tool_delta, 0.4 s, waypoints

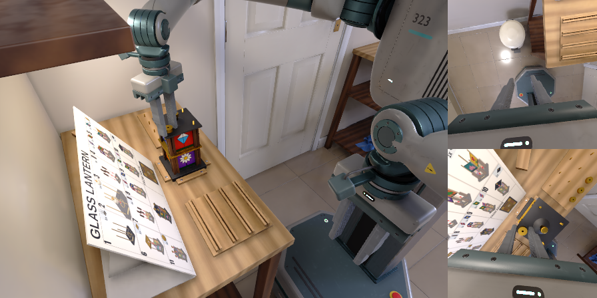R -156 437 588, 1 100 0, 52 0 85, 32. L 224 452 251, 0 100 0, -50 0 86, 46. Base. Camera 630, 0 66 75, 100 1 0

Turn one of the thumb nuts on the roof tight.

R499500500500500382500 L500500500 B500500500
